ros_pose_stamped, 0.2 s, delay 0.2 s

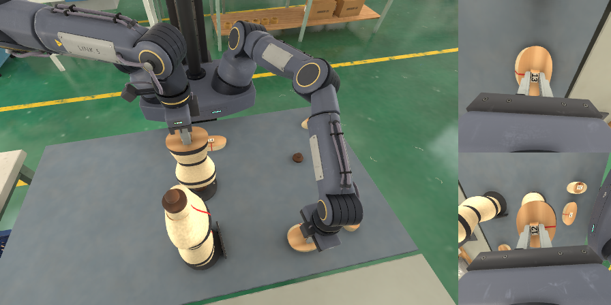R 434 -41 282, 0 0 -100, -100 -2 0, 17. L 673 266 29, 0 0 -100, 100 9 0, 17. Base. Camera 795 15 691, -58 9 -81, 17 99 -2
right_pose: {position: {x: 0.4343, y: -0.0412, z: 0.2819}, orientation: {x: -0.713, y: 0.701, z: -0.001, w: 0.001}}
right_gripper: {position: 0.0170}
left_pose: {position: {x: 0.6727, y: 0.2662, z: 0.0294}, orientation: {x: -0.675, y: -0.738, z: 0.003, w: 0.000}}
left_gripper: {position: 0.0170}
base: {forward: 0.0000, left: 0.0000, turn_left: 0.000}

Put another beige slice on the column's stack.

right_pose: {position: {x: 0.4344, y: -0.0417, z: 0.2814}, orientation: {x: -0.713, y: 0.701, z: -0.001, w: 0.001}}
right_gripper: {position: 0.0340}
left_pose: {position: {x: 0.6727, y: 0.2659, z: 0.0291}, orientation: {x: -0.675, y: -0.738, z: 0.003, w: 0.000}}
left_gripper: {position: 0.0000}
base: {forward: -0.0001, left: 0.0000, turn_left: 0.000}
